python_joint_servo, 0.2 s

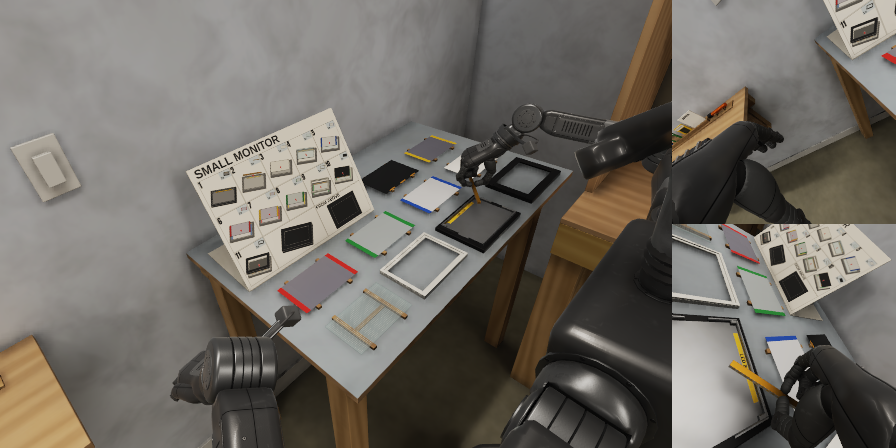R joints 93 79 -84 93 109 -58 -34, 500 -401 54, 5 1 -100, 73 68 5, 0, tips 18 36 106, 19 55 108, 7 45 65, -10 43 57, -22 42 52. L joints 9 95 7 119 -106 67 -136, 438 418 103, 0 0 -100, -99 -17 0, 96, tips 15 12 123, 21 -106 124, 4 -106 125, -13 -107 122, -28 -104 102. Torso joints 218. Base. Camera 47 508 706, 59 -52 -62, -70 -71 -7
right.servo_j([1.621, 1.377, -1.460, 1.627, 1.907, -1.010, -0.602])
right.gripper.move(0.000)
right.move_thumb(0.018, 0.036, 0.106)
right.move_index(0.019, 0.055, 0.108)
right.move_middle(0.007, 0.045, 0.065)
right.move_ring(-0.010, 0.043, 0.057)
right.move_little(-0.022, 0.042, 0.052)
left.servo_j([0.156, 1.659, 0.123, 2.084, -1.846, 1.176, -2.376])
left.gripper.move(0.096)
left.move_thumb(0.015, 0.012, 0.123)
left.move_index(0.021, -0.106, 0.124)
left.move_middle(0.004, -0.106, 0.125)
left.move_ring(-0.013, -0.107, 0.122)
left.move_little(-0.028, -0.104, 0.102)
torso.move(0.218)
base.move(0.000, 0.000, 0.000)

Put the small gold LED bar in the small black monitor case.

right.servo_j([1.624, 1.418, -1.473, 1.762, 1.734, -0.922, -0.303])
right.move_thumb(0.019, 0.039, 0.105)
right.move_index(0.020, 0.051, 0.106)
right.move_middle(0.007, 0.044, 0.065)
right.move_little(-0.021, 0.041, 0.052)
